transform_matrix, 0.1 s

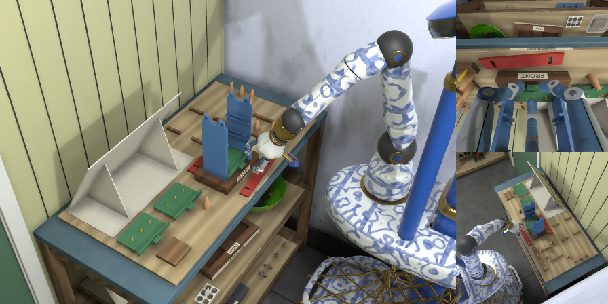R 436 180 107, 47 -1 -88, 46 86 23, 29, tips 0 -23 146, 19 11 147, -20 11 147. Base. Camera -185 1303 1290, 41 -63 -67, -84 -55 0
matrix: -0.758 0.456 0.467 0.436 0.511 0.860 -0.010 0.180 -0.406 0.231 -0.884 0.107; gripper: 0.029; thumb: 0.000 -0.023 0.146; index: 0.019 0.011 0.147; middle: -0.020 0.011 0.147
base: 0.000 0.000 0.000

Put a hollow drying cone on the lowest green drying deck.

matrix: -0.758 0.456 0.467 0.436 0.511 0.860 -0.011 0.180 -0.406 0.230 -0.884 0.107; gripper: 0.030; thumb: 0.000 -0.023 0.147; index: 0.020 0.011 0.147; middle: -0.020 0.012 0.147
base: -0.002 0.007 0.000
